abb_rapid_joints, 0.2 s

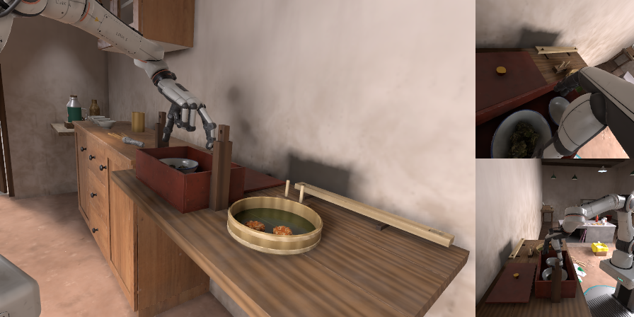R joints -12 23 80 -67 97 70, 678 -9 156, 0 -1 -100, 18 -98 1, 136, tips 21 -15 175, 34 148 177, 9 149 178, -14 57 94, -30 55 85. Torso joints 369. Base. Camera -16 -585 307, 85 47 -22, 50 -86 8
MoveAbsJ [-11.9,23.0,79.8,-67.4,96.8,69.9], vmax, fine, tool0;
g_MoveTo 136.3;
Set_thumb [21.1,-15.5,174.9];
Set_index [33.9,148.3,177.1];
Set_middle [8.8,149.2,177.8];
Set_ring [-13.8,57.0,93.6];
Set_little [-30.3,55.4,84.6];
Set_torso [368.5];
Set_base [0.0,0.0,0.0];

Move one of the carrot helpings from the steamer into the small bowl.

MoveAbsJ [-11.1,21.9,80.7,-66.8,95.8,68.9], vmax, fine, tool0;
Set_thumb [21.1,-9.6,175.8];
Set_index [33.8,144.4,177.8];
Set_middle [8.9,146.3,177.7];
Set_little [-30.3,55.5,84.9];
Set_base [-0.1,-0.1,0.0];
